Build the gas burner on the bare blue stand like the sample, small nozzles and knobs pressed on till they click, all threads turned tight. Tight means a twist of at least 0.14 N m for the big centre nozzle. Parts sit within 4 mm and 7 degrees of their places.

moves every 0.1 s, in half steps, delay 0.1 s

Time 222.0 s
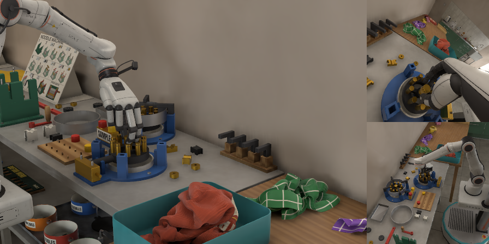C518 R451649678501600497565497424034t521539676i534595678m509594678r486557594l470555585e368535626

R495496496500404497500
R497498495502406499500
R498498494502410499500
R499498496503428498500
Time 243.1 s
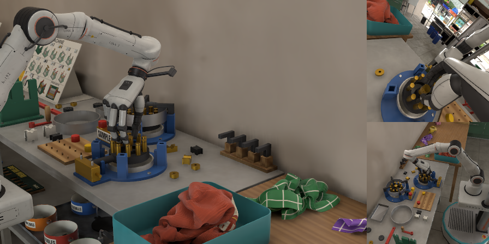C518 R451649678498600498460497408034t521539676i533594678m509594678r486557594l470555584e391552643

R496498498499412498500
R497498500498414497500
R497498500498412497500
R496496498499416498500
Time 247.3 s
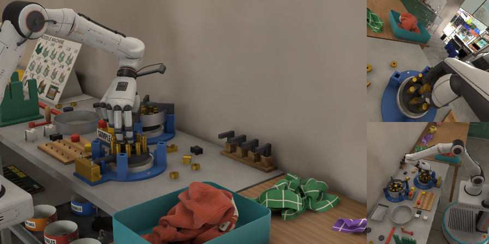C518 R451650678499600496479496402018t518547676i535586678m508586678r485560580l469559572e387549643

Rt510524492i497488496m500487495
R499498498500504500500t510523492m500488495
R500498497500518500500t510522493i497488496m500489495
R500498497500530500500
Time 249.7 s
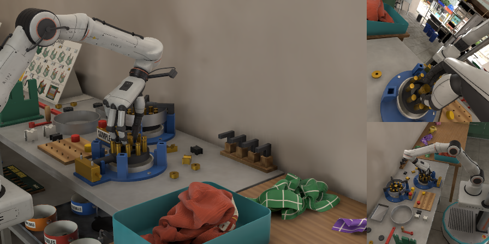C518 R451650677498600497441496420035t521538677i533595678m508595678r486558588l469557578e395554643

R497494500500468497500r500500503
R497494500500444497500r500500503l500500502
R497496500499426498500r500500503l500500502
R497498500499418498500r500500503
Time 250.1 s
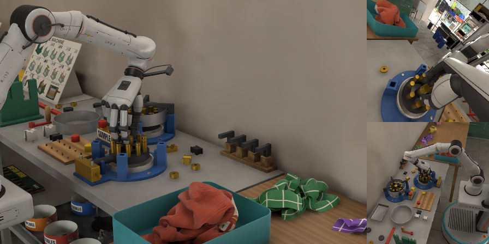C518 R451649678499600497469497405034t521539677i533595678m508595677r486557591l470555582e388549642

R496498498499416498500m501500501l501501502
R496496498499416498500
R496496498499416498500
R496496498499416498500
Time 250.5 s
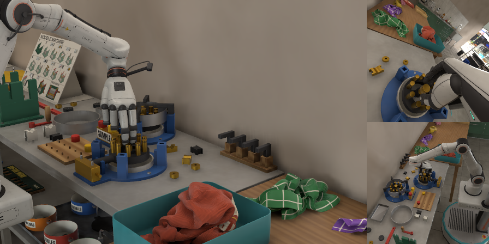C518 R451649678501600497531497405034t521539677i533595678m509595678r486557594l470555585e375540635

R496498498499420498500
R498498497502436499500
R498498497502456499500
R498496497500478497500
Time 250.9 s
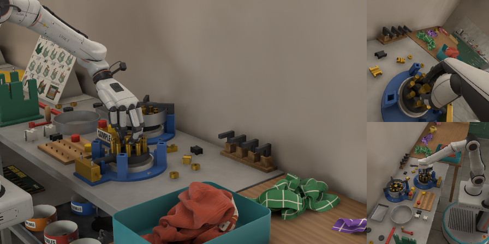C518 R450649678502600498576497435034t521539677i533595678m509595678r486557594l470555585e366534624

hold
R500498500500500500500
hold
hold
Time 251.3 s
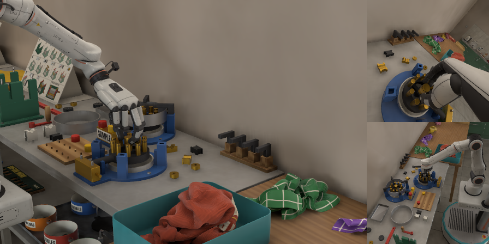C518 R450649678503600498580496439034t521539677i533595678m509595678r486557594l470555585e365534623

hold
R502500499
R503504500t500504500i500496500m500496500
R503502500t500506500i500494500m500494500
Rt500506500i500494500m500494500
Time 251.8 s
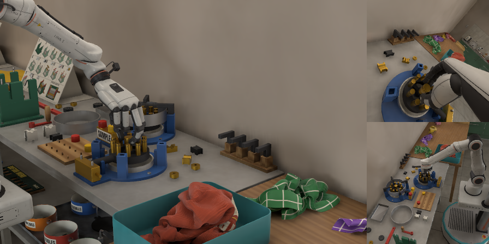C518 R450650678502600498579497439030t522541677i533592678m509592678r486557594l470555585e366534624

Rt500501499i500499499m499498499
Rt501512496i499494498m499493497r500500498l500500498
Rt502526491i498488496m499487494r500500496l500500496
Rt504537485i497481493m499481491r500500496l501500496
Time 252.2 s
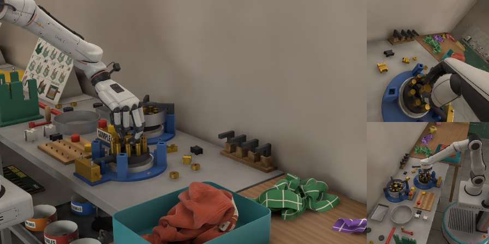C518 R451650678503600498579497439021t522547676i533588678m509589678r486557592l470556583e366534624

R499498498r500500496l501501496
Rt504536486i497482494m499481492r500500496l501501496
Rt504538484i497480493m499480491r500500496
Rt505543481i497478492m499477490r500501496l500501497
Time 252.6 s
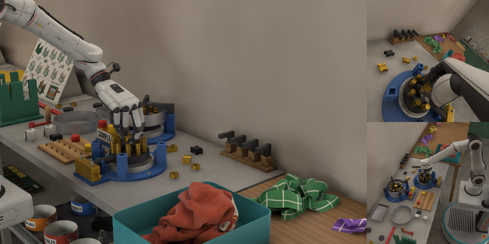C518 R450650678503600498579496439019t522548676i533587677m508589678r486557586l470557578e366534624

Rt506546478i497476490m500476488r500501496l500501497
Rr499501496l500501497
Rt505543480i496478491m500477489r499501496l500501497
R500496497t503537484i496481493m499480491
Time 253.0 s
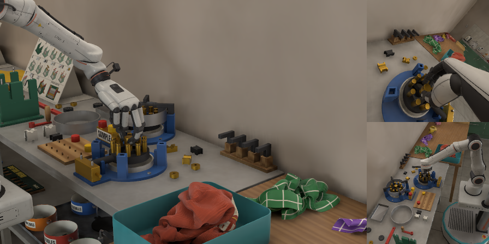C518 R450650678503600498579497439018t522548675i535587677m509589678r486558581l470558574e366534624

Rt503538484r500502498l500501498
Rt503532487i496484494m499483492r500502498l500501498
Rt502526491i497487496m499486494l500501499
Rt501522493i498489497m499488495r499502499
R499496498502508499500t501523492i498488496
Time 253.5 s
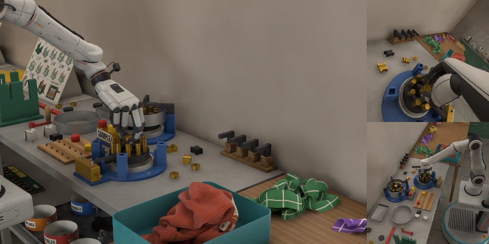C518 R450650678502600498579497439019t522547676i534587678m508589678r486560579l469560571e366534624

R499498498500524500500t501522492i498489496
R499498498500534500500m500488495
R499498498500536500500t504529489i497486495m500484493l501500501
R498498497500538500500t506532488i497486495m500482492
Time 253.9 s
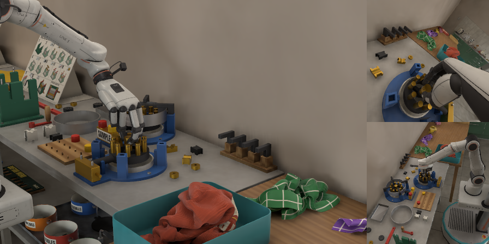C518 R451650678503600498565496424019t518548675i534586677m509590678r485561579l469560572e369536629

R498498497501538502500t509538485i496483494m499478490
R498498497500538503500t512542482i496482493m498475489
R495498496500540503500t514542481i496482493m498474488
R495498496500532500500t515540483i496483494m499476489
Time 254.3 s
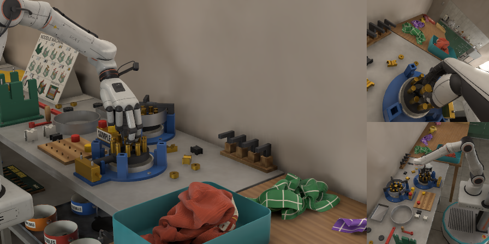C518 R451650678502600497542496409017t513549675i534584677m508591678r485561579l469560572e375540635

Rt517536485i496485494m499477489
Rt518532487i496488495m499480491
Rt519528490i497490496m499482493
R494496495500504503500t520525492i497492497m499484494
Rt520524492m499483493
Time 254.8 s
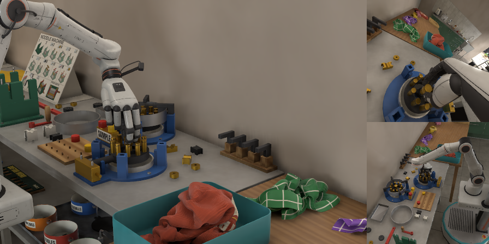C518 R451650678502600497537496407017t513549675i534584677m509591678r485561579l469560572e376541636

Rt518523493
Rt500511497i499496499m500492497
Rt488496501i501502501m500502501l500500501
Rt484494501i501503501m500503501l500500501
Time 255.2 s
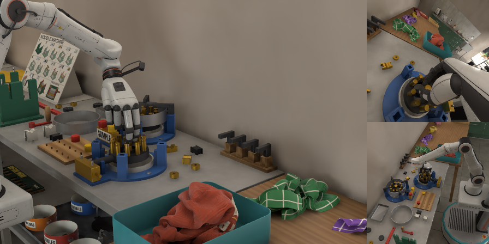C518 R451650678502600497536496407012t533552675i533583676m508589678r485561579l469560572e376541636

Rt488494500i501504500m500503500l501500500
Rt491499499i500502500m500503500l501500500
Rt495499499i500502500m500503500
R499500498t498493500i499507500m500505500r500498505l501497503
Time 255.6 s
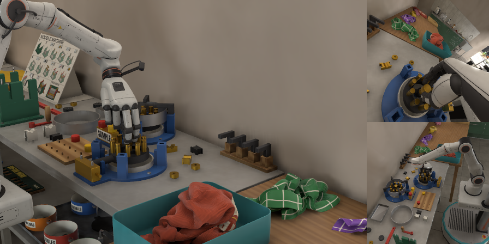C518 R451649678501600496535496406025t517545676i535588678m508594679r485561579l469560572e376541636

Rt503492501i499508500m500502499l500498503
Rt504495501m501502499r500497509l500499506
Rt504499501i500501501r500499506l501499504
R500486497r500500505l502497505
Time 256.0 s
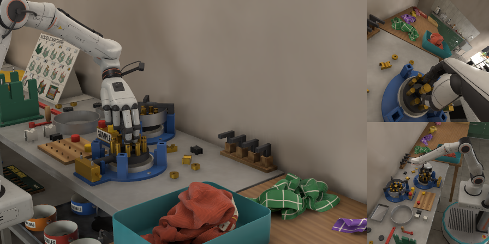C518 R451650678501600496535496406037t519538676i534596678m509596677r485558587l468558577e376541636

R500464497r500500503l501498505
R486450508502504499500t501496500i500503500m500503501r500500503l501499505
R463450524500508500500r500500503l501500503
R440470540498512501500r500499502
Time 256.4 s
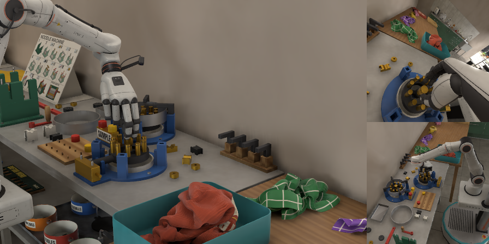C518 R449642679502600497533497406040t521536677i534597678m509598678r486558592l470555584e374539634

R422496552500516500500t500499500
R415516557500518500500r500499501
R417526556498518501500
R417534556500518503500
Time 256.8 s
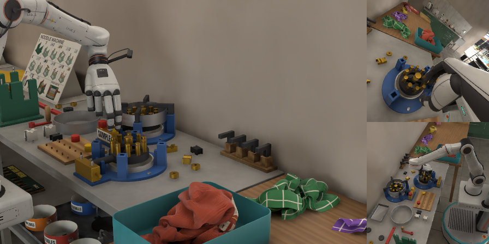C518 R433642691502600496522496403044t521534677i534599678m509599678r486557594l470555584e371542642

R420542554500518503500
R424548551500518503500
R430550547501516502500
R444546535502512503500
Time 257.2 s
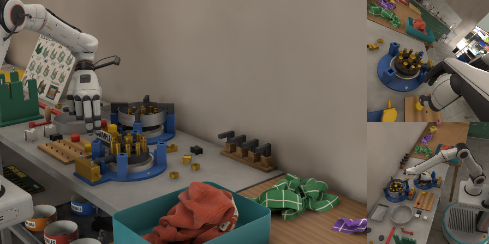C518 R416651702501600494509494401044t521534677i534599678m509599678r486557594l470555584e370548652

R468536517
R487526506
R497514500
R499504498
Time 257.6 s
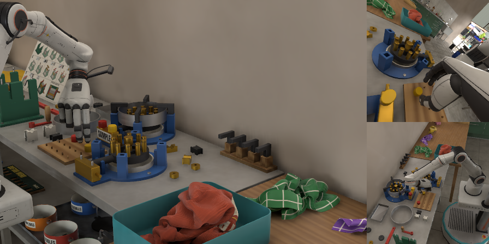C518 R410658706500600494505494400044t521534677i534599678m509599678r486557594l470555584e370550655

R500500497
hold
hold
hold
R510516500
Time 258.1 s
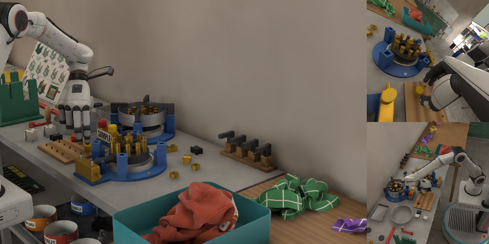C518 R410659706500600495505495400044t521534677i534599678m509599678r486557594l470555584e370550655

R518532502
R516540501500502500500
R506534498
R500520497
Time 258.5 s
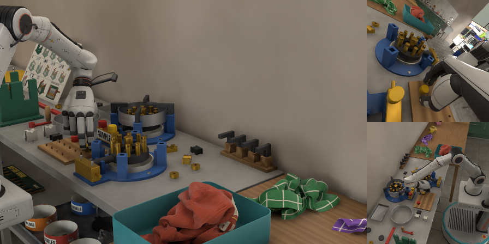C518 R413667707500600494504494400044t521534677i534599678m509599678r486557594l470555584e373554659

hold
hold
Rt500502500i500496500m500496500
Rt500508500i500490500m500491500
Rt500512500i500487500m500487500
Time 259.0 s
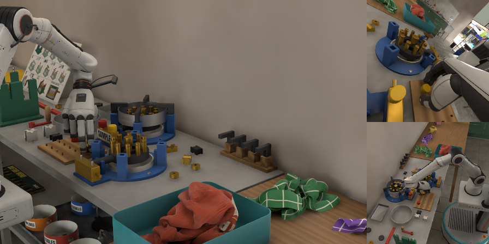C518 R413667707500600495504495400042t521535677i534598678m509598678r486557594l470555584e373554659

R499502496t500512500i500493500m500493500
Rt500505500i500494500m500493500
Rt501505498i499496499m499497498r500500499
Rt501512496i498493497m499494496r500500496l500501497
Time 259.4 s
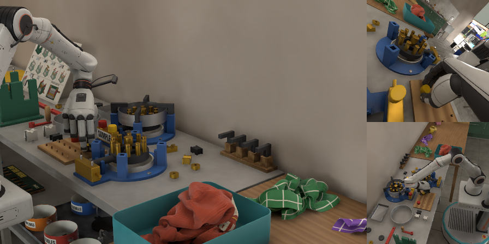C518 R413667707500600496504496400025t521541678i534587679m509588679r486557594l470555584e373554659

Rt502519494i498492496m499492495l501501496
Ri499493497m500493497r500500496l501501496
Ri499491498r500500496l501501496
Rm500493498r500501496
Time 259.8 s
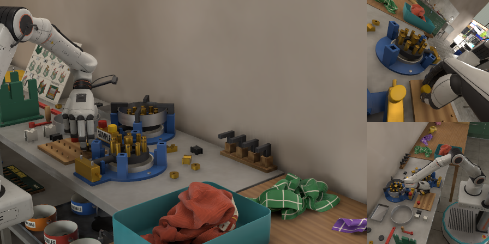C518 R413667707500600495504495400022t521542676i534586678m509587677r486557589l470556580e373554659

Rr500501496l500501497
Rr500501496l500501497
R498498497
R498478497r500501496l500501497
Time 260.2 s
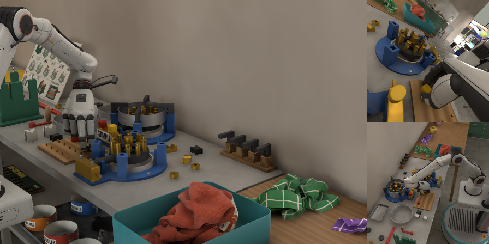C518 R413667707500600495504495400022t521543676i534586678m509587678r486558584l470557576e373554659

R500452493
R503428480500506500500
R508420463500514500500t501517495r499502498l500501499
R513426442500524500500
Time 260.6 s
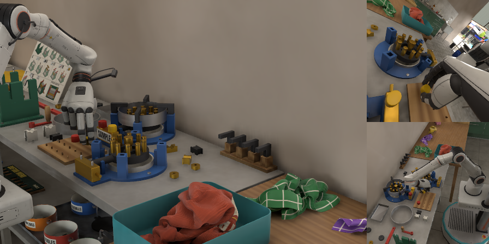C518 R413656704500600495501495400022t521543676i534586678m509587678r486559581l469559573e371549652

R516440422500530500500
R518462411498534501500
R520478410497536500500
R519490409497538500500
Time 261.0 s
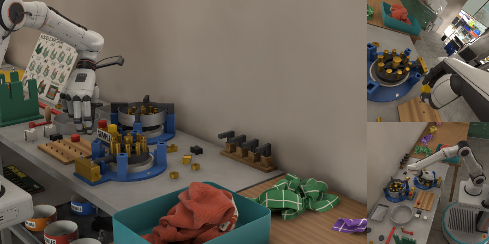C518 R417645688499600496479496402022t521543676i534586678m509587678r485560580l469560572e372541640

R519494409498538501500
R519494409497536502500
R520494410497536502500
R519496409497536500500
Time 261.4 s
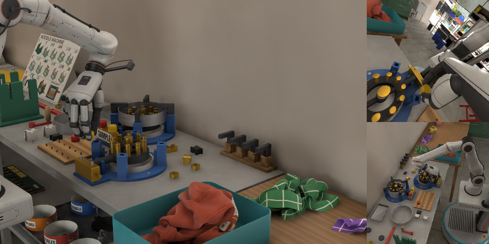C518 R421644670497600496453495412022t521543676i534586678m509587678r485560580l469560572e374538630

R519496409497536500500
R516498415498534501500
R515502421498532501500
R511510446497522500500
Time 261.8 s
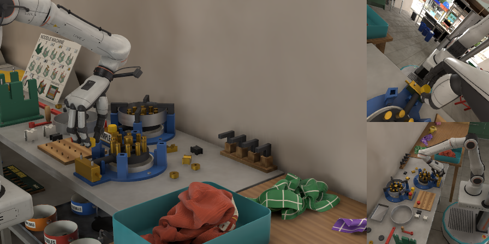C518 R425643651496600497432495427022t521543676i534586678m509587678r485560580l469560572e374535621

R506518474497510500500
R501516492
R499508498
hold
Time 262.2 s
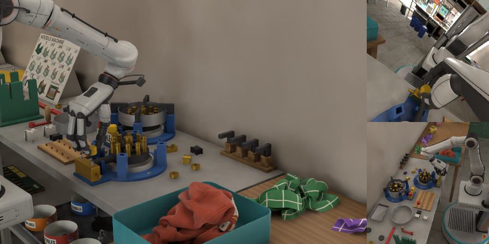C518 R426646646496600496426495433022t521543676i534586678m509587678r485560580l469560572e375536621

hold
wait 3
R500500500
hold
hold
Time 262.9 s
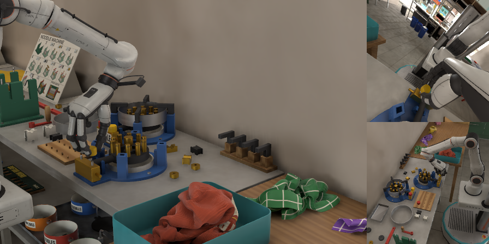C518 R426647646496600496426494432022t521543676i534586678m509587678r485560580l469560572e375536621

hold
R500518500503500500500
R503536500
R502538499501500502500
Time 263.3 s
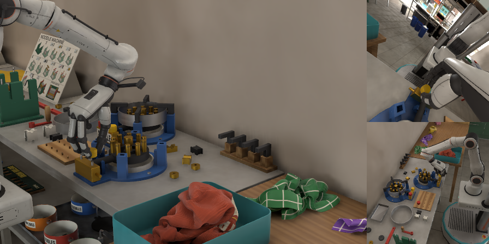C518 R426651646496600497426495432022t521543676i534586678m509587678r485560580l469560572e377537622

R500528500
R499516498i498490497r500501499
hold
hold
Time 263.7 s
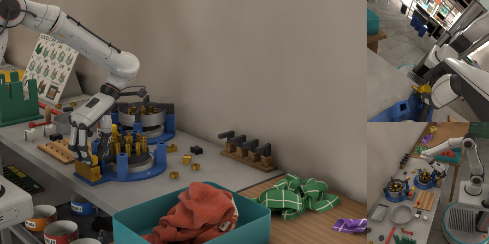C518 R426655646495600497427494432022t521544676i534587679m509587678r486561579l469560572e379538623

hold
R500500500t501521494i497486495m500490496r500500501
R500504500t504538486i496477491m499482492r500500502l501499501
R500512500t506552476i495470487m499475488r500500501
R500522500m498474487l501500500
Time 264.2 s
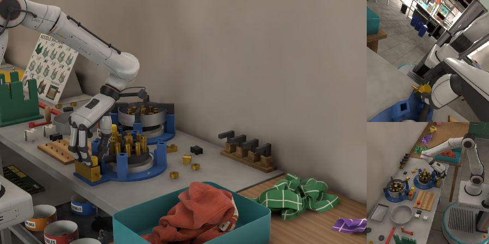C518 R426655646495600497427495432021t521544676i534587678m509587678r486561580l469559573e379538623

R500528500t507551476i493469487m498473487r500501499
R500534500t507550475i492473488m499473487
R500534500i491474489
R503532498t506549476m498475489r499500499
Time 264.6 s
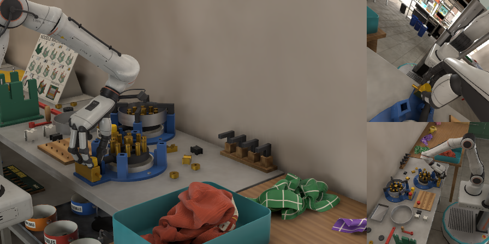C518 R426657646495600496426494433016t522547675i539584678m511585676r486561580l469559573e380538624

R503520498t505548477i491475490m496476490
R502508499
R500508497t505545479i493475490m499477490
R500508497t505543480i493476490
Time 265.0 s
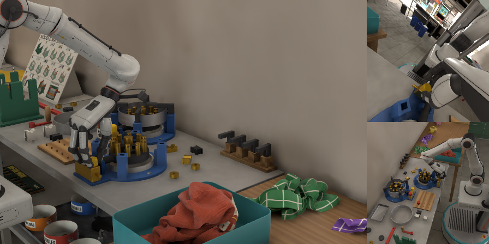C518 R426656646495600497426494432016t522547675i537585678m507585677r485561580l469559573e380538624

Rt504542482i493477491m500479491
Rt504541483
R500506497t504539483i493478491m499480491
R499500498t504539484i494478492
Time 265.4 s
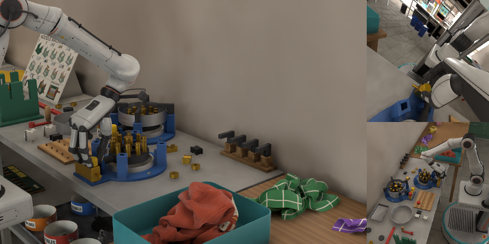C518 R426656646495600497426494432017t522547675i536586678m509586677r485561580l469559573e380538624

R499494498
R500492497t504541483i494476491m499479491
hold
Rt503539484i494477491m499480491
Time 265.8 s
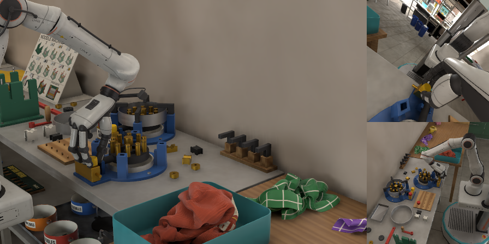C518 R426655646495600497427495432017t523547676i536586679m508586677r485561580l469559573e379538623

Rt502537484i494478491m500481491
R499500498t501527490i496483494m501486494
Rt500509497i499494498m501495498l500501500
Rt500499500i501500500m500501500l500500501
